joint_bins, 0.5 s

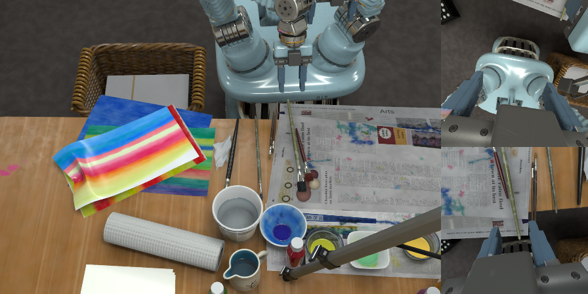R joints -2 8 44 97 -38 76 50, 448 -67 102, 42 0 -91, 0 -100 0, 44. L joints -63 11 -13 70 -11 114 46, 310 42 210, 0 0 -100, 0 -100 0, 94. Torso joints 243. Camera 1422 -270 1346, -54 0 -84, 5 100 -3

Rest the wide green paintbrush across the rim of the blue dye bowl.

131 126 124 149 112 97 137 78 128 128 128 128 128 128 128 255 128
